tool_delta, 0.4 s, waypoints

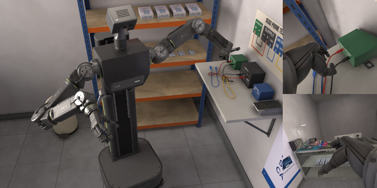R -138 730 721, 79 52 -31, -17 -30 -94, 81, tips 13 -10 103, 18 89 104, 3 90 105, -11 90 102, -24 88 86. L 585 960 1631, 29 96 3, 11 0 -99, 13, tips 14 -22 91, 14 -58 92, 5 -37 62, -8 -34 55, -18 -32 49. Base. Camera 1026, -2 60 80, 100 4 0

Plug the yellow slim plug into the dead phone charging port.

R500500500500500500500 L490545488496500512493t500493498i500506498m500500499r500500499l500499501
